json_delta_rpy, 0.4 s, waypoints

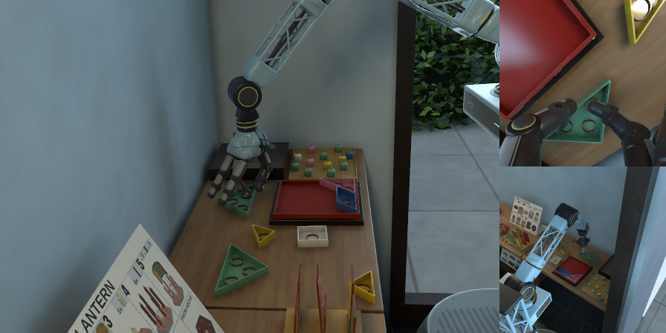R 803 6 876, -2 0 -100, 79 61 -2, 16, tips 0 -21 176, 30 123 158, 0 18 178, -30 122 160. Base. Camera 762 1536 1551, 3 -93 -37, -100 0 -6

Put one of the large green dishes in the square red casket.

{"arm": {"position": {"x": 70.9, "y": -18.4, "z": -10.8}, "rotation": {"roll": -0.6, "pitch": -0.1, "yaw": -0.1}, "thumb": {"thumb_x": 0.0, "thumb_y": 0.1, "thumb_z": 0.1}, "index": {"index_x": 0.0, "index_y": 2.2, "index_z": -2.1}, "middle": {"middle_x": 0.0, "middle_y": -0.1, "middle_z": 0.0}, "ring": {"ring_x": 0.0, "ring_y": 3.3, "ring_z": -3.4}}, "base": {"forward": 0.1, "left": 0.0, "turn_left": 0.0}}
